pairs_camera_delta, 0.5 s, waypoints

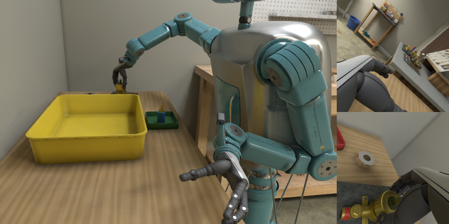R -246 -138 1331, -4 94 33, -72 -25 65, 45, tips 16 16 125, 22 76 125, 4 76 126. L 71 161 500, -79 29 -54, -61 -43 66, 96, tips 15 12 123, 21 -106 124, 4 -106 125. Base. Camera 390, 4 -94 -33

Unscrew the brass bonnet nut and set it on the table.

R: position x=+3 y=-1 z=-1 rotation rx=+2.0 ry=-46.2 rz=-16.1 grip=-15 thumb thumb_x=+1 thumb_y=+27 thumb_z=-6 index index_x=-2 index_y=-17 index_z=-3 middle middle_x=+0 middle_y=-10 middle_z=-2 | L: position x=+0 y=+0 z=+0 rotation rx=+0.0 ry=-0.1 rz=+0.1 | base forward=+0 left=+0 turn_left=+0.0
